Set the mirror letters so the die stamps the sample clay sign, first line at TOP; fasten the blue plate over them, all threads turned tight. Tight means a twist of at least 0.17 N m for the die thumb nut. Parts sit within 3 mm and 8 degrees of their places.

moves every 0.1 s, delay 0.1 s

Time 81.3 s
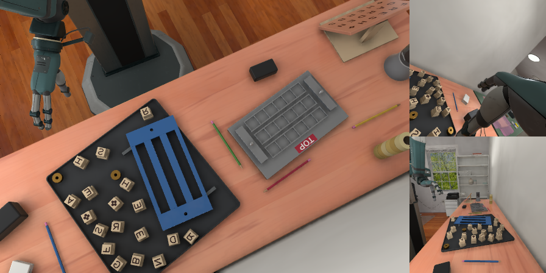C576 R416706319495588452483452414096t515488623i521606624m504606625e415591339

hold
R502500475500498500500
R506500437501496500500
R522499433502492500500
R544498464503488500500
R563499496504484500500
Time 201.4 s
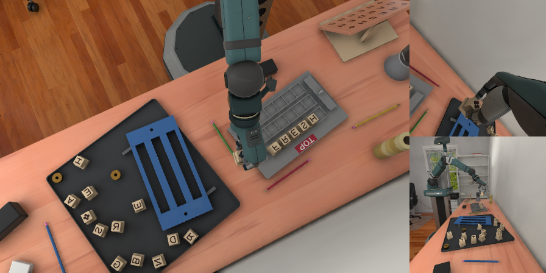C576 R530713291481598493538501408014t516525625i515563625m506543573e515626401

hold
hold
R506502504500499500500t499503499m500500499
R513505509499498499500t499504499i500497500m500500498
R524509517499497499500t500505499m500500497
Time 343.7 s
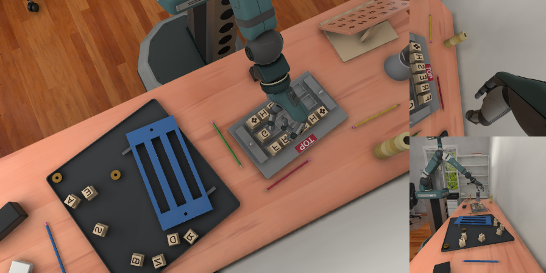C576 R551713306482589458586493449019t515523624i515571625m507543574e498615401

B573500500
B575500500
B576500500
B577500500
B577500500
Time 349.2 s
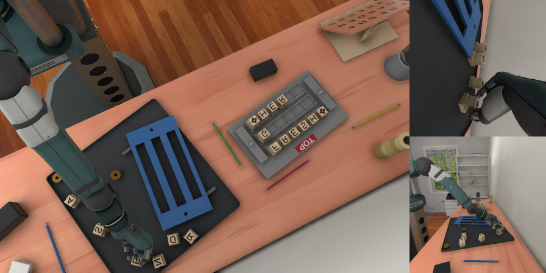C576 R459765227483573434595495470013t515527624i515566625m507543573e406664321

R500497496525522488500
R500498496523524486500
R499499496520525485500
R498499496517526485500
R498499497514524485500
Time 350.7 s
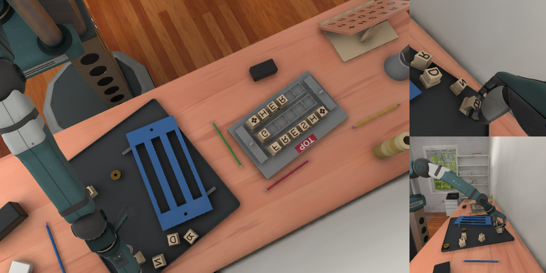C576 R459760226503600497548496412013t515527625i515566625m507543573e403665319

R491455513
R486453522500498502500
R482451529500497503500
R478450534499496503500
R477451536499496504500
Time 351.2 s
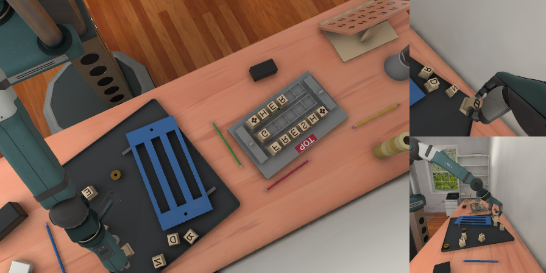C576 R453737234500600496550496414013t515527625i515566625m507543573e398641326

R478455535500496504500
R481461530501497503500
R485471523501498503500
R490481515
R495490507500499501500
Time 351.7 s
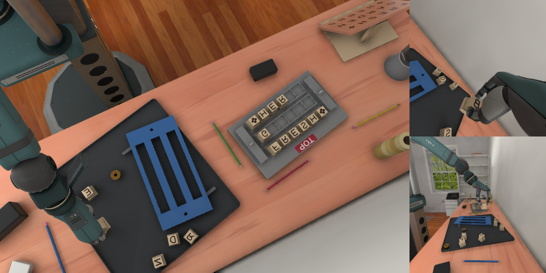C576 R443716250496600494555498417013t515527625i515566625m507543573e390619342

hold
hold
hold
B499500500
B495500500
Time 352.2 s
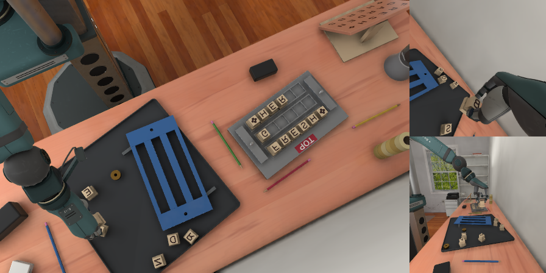C576 R442713252495600494556498417013t515527625i515566625m507543573e388617344

B488500500
B480500500
Rt501502500 B472500500
B466500500
B460500500
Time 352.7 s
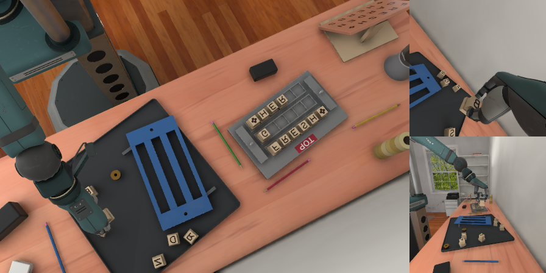C576 R448713255495600494556498417013t515527625i515566625m507543573e395617347

B454500500
B448500500
B444500500
Rt500501499 B439500500
B434500500
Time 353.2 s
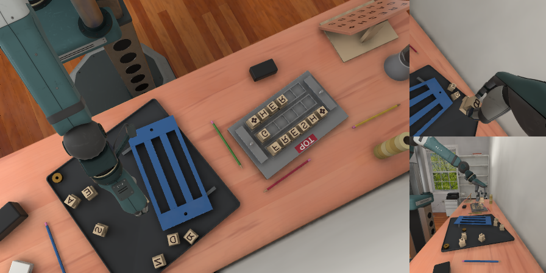C576 R470713266495600494556498417012t516528625i515566626m507543573e416617358

B430500500
B428500501
B426500501
B424500500
B423500500
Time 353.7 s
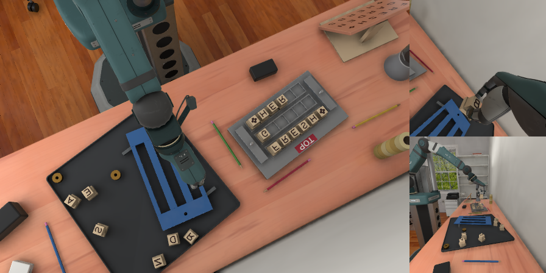C576 R501713282495600494556498417013t516527624i515566626m507543573e448617374

B422500500
Rt499501500 B422500500
B423500500
B424500500
Rt500502500 B426500501
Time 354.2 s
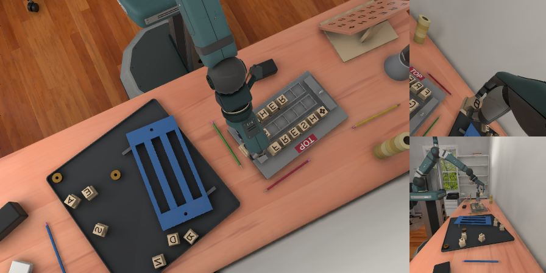C576 R537713299495600494556498417013t515527624i515566626m507543573e484617391

B429500500
B433500500
B437500500
B441500501
B446500501
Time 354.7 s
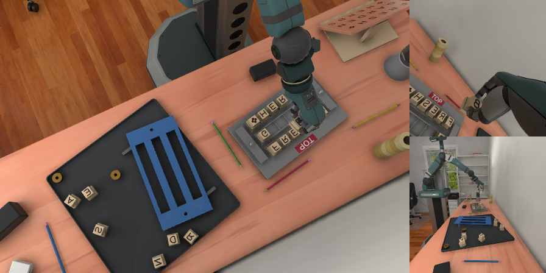C576 R569713315495600494556498417012t515527624i515566626m507543573e515617407

B452500500
B458500500
B464500500
B470500500
B476500500
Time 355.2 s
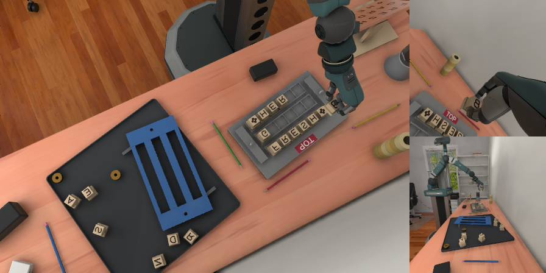C576 R590713326495600494556498417012t515527624i515566626m507543573e537617418

B484500500
B491500500
hold
hold
hold
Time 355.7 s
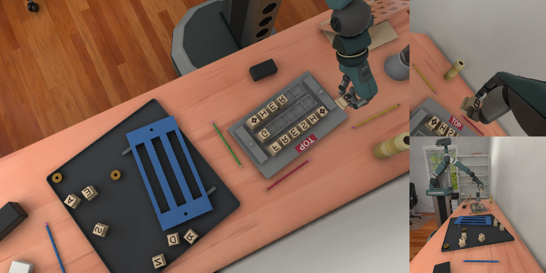C576 R597713330495600494556498417012t515527624i515566626m507543573e544617421

hold
R496504504
R491510509499501500500t500503499i500497499m500500499
R483518516498501499500m500500498
R477525521498502499500t500504499i500496499m500500497
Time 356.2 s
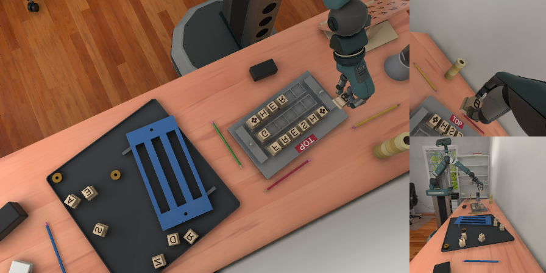C576 R595715331495600494556498417012t515528624i515566625m507543573e543616422

R471532527497503499500
R467537530497503498500
R467540531497503499500
R469541528498503499500
R475540523498503499500
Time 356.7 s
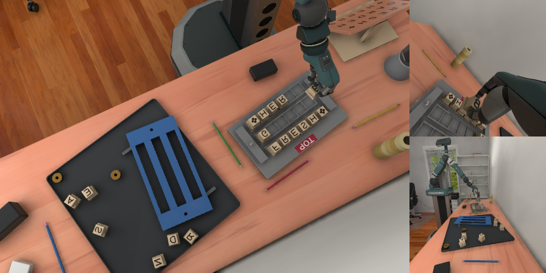C576 R581731344497599489552492415012t515528624i515566625m507543570e539614424

R481538517
R489539510499501500500
R495539504
R498532501
R499521500
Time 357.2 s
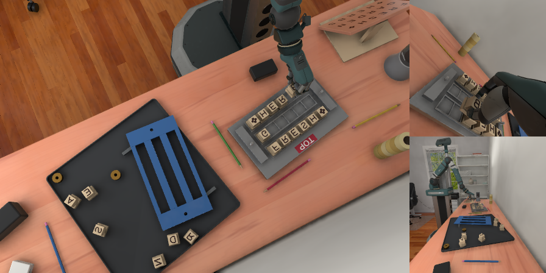C576 R573752352498599487549489414012t515528624i515566625m507543570e542622415

R499510500
hold
hold
hold
R501503501499499500500
R502506501498497501500
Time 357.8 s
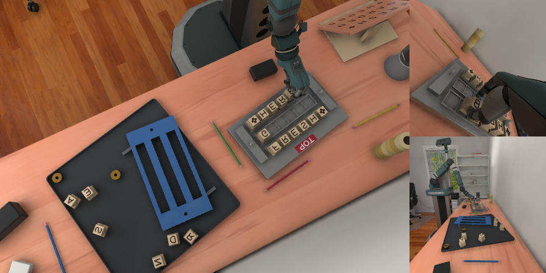C576 R573758352498599487549489414012t515528624i515566625m507543570e543626411

R502507501
R501504500
R499502500
hold
hold
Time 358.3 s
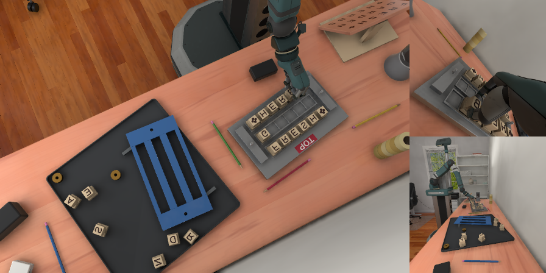C576 R573760352497599485552488415012t515528624i515566625m507543570e544628410

R499501500500500500500
R500503499503500501500
R501504498505500502500
R502503498505500502500
R502503500503499502500
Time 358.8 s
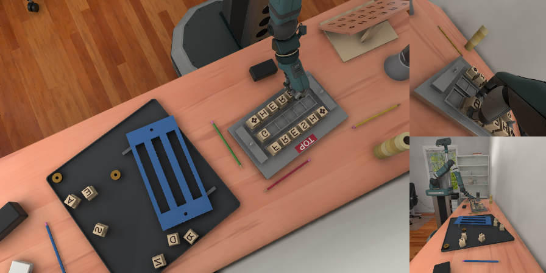C576 R573761351495599489552493415012t515528624i515566625m507543570e544629409

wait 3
Rt500502500i500498500
Rt501500500i500499500
Rt500498500i500502500
Rt500496500i500504500
hold
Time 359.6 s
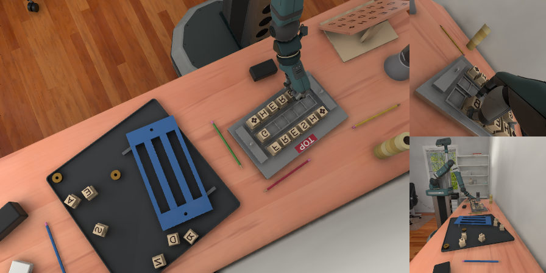C576 R574762351494599491552495415014t515527624i515567625m507543570e545629409

Rt500497500m500500501
Rm500500502
Ri500501500
R500496500m499500502
R500488500m499500502
R500478500m500500502
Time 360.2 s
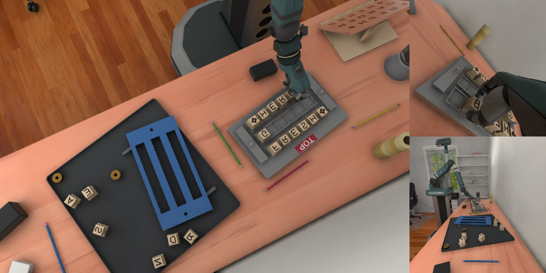C576 R574761351494599491552495415019t515523624i515571625m506543572e545629409

R501468500
R503459496499497502500
R506451492496493504500
R510446486494489507500
R512443483492486509500
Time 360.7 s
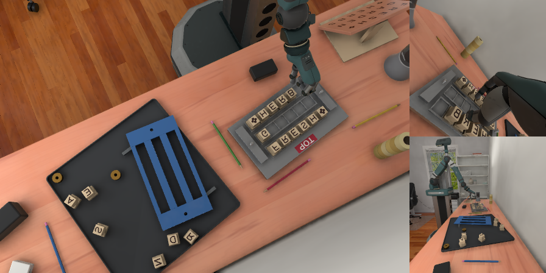C576 R575742349491599486558494419019t515523624i515571625m507543574e541618419

R513444481492485510500
R512449482492486509500
R510459485493489507500
R508471490495492505500
R505482494497495503500
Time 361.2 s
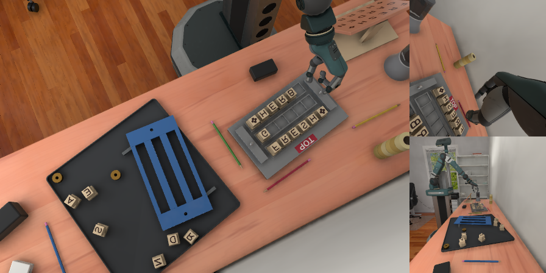C576 R581716340482594470576494435019t515523624i515571625m507543574e537609430

hold
hold
hold
hold
B503500500
B509500500
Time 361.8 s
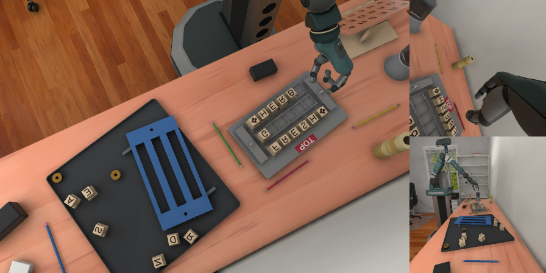C576 R581713339481593468578495437019t515523624i515571625m507543574e536609431

B517500500
B523500500
B530500500
B536500500
B543500500
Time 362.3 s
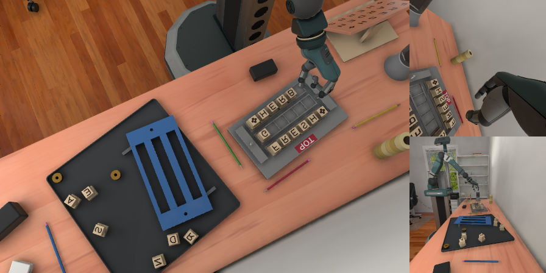C576 R572713334481593468578495437019t515523624i515571625m507543574e528609427

B548500500
B554500500
B559500500
B563500500
B566500499
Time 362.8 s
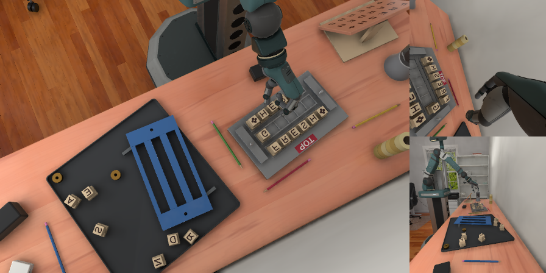C576 R548713322481593468578495437019t515523624i515571625m507543574e506609416

B570500499
B573500500
B575500500
B577500500
B578500500
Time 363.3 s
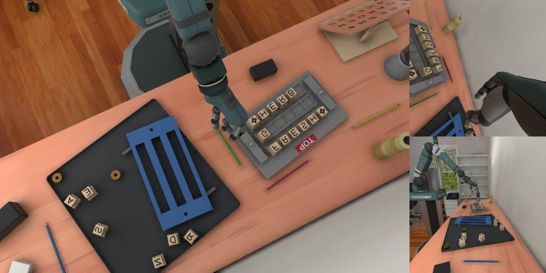C576 R515713305481593468578495437019t515523624i515571625m507543574e473609400

B578500500
B577500500
B577500500
B575500500
B573500499
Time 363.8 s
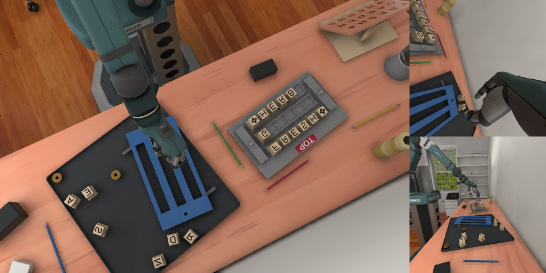C576 R480713288481593468578495437019t515523624i515571625m507543574e438609382

B570500499
B566500500
B562500500
B557500500
B553500500
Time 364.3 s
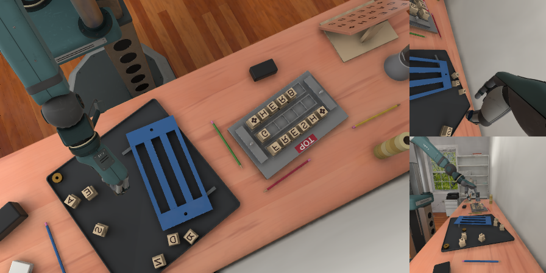C576 R449713272481593468578495437019t515523624i515571625m507543574e407609366

B548500500
B542500500
B535500500
B529500500
B522500500
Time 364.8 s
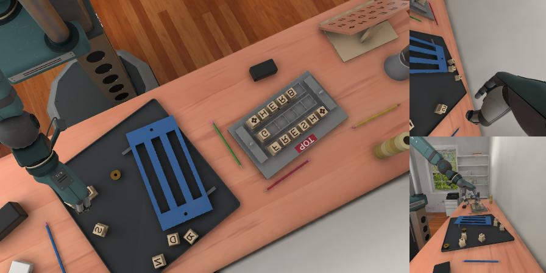C576 R429713262481593468578495437019t515523624i515571625m507543574e386609356

B515500500
B508500500
hold
hold
hold
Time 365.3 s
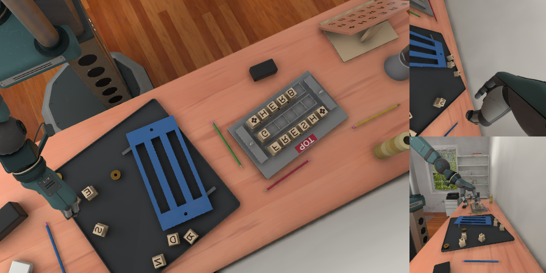C576 R425713260481593468578495437019t515523624i515571625m507543574e379609353

R501507498498498501500t500493500i500507500
R502515496495495503500
R505528493491491505500
R507539490487488507500
R508551487483486509500
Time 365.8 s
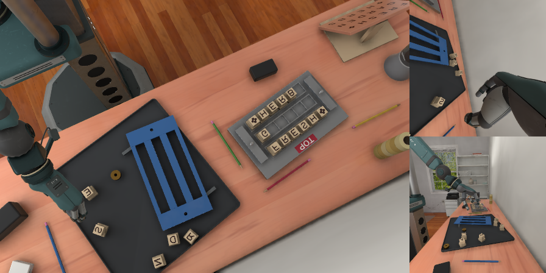C576 R426721257480589459583493445029t514517624i515578626m507543574e382611349

R509557485481485510500t501499500
R509557486481486510500
R508554488482488509500
R506549492486491507500
R504543495491494505500
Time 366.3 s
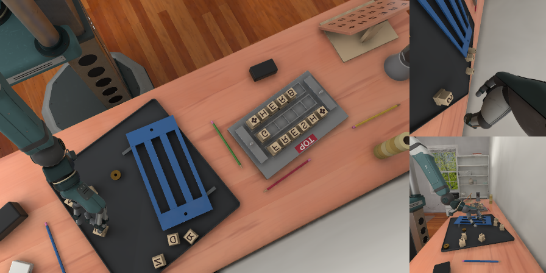C576 R430748249479568430594495467030t515516624i515578626m507543574e392630331

R503533497495497503500
R501522499
R501511500
hold
hold
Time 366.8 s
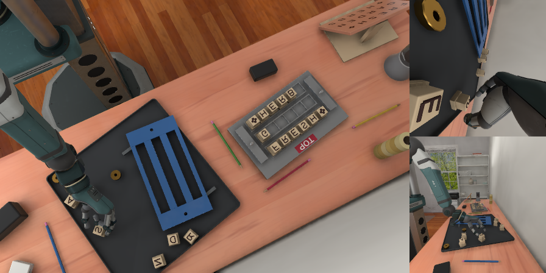C576 R431760248480563425596496471030t515516624i515578626m507543574e397644324

hold
R499504500502501500500t500505500i500495500
R499509500503501499500
R499512500503502499500i500495500
R500511500503501499500t500504500i500494500
R500507500t500504500i500494500
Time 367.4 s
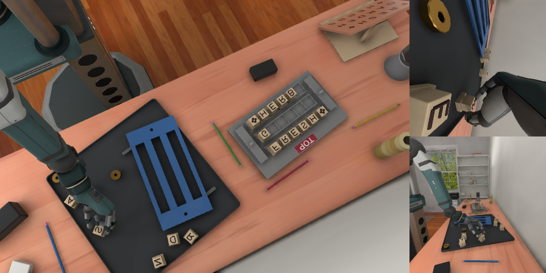C576 R431764248479566427595496470023t515521624i515573626m507543574e397646323

R500503500i500494500
Rt500504500i500494500
Rt499504500i500494500
Rt500504500i501494500
R500499500501501499500t500501500i500499500
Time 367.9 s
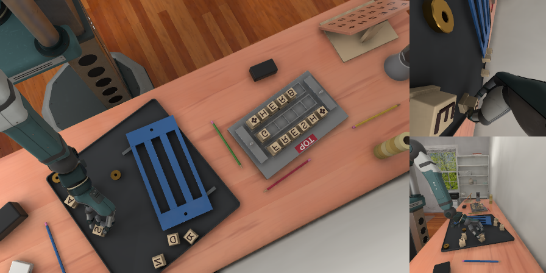C576 R431765248479566428595497469013t515526624i515565626m507543574e397647322

R500499499504502498500i500498499
R500499499508505497500m500500499
R500499497515509494500
R500498497521514491500
R499497496524520487500
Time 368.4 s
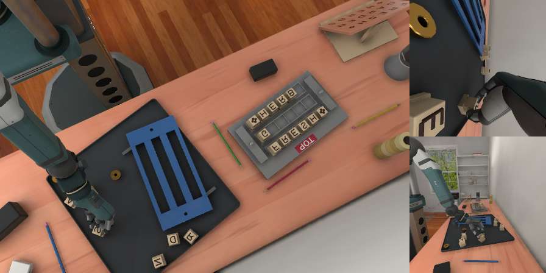C576 R431766247478578441591496460014t515525625i515564625m507543573e396645323

R499498495524524485500
R499498495522527483500
R499498496519528483500
R498499497516527483500
R497500497512525484500
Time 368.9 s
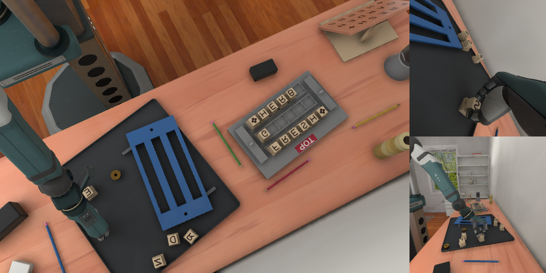C576 R431765247487598484564496423014t515525625i515563625m507543573e394643322

R497500498508520487500
R498500499505513491500
R499500500502506496500
R500499500
R500493500
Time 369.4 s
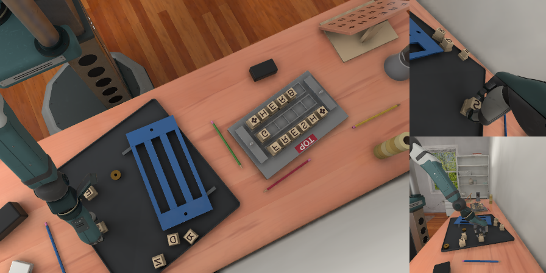C576 R430765247501600497542497409014t515525625i515563625m507543573e392644322

R500486500500500500500
R500475500
R500468501
R499461503
R497458506500499501500
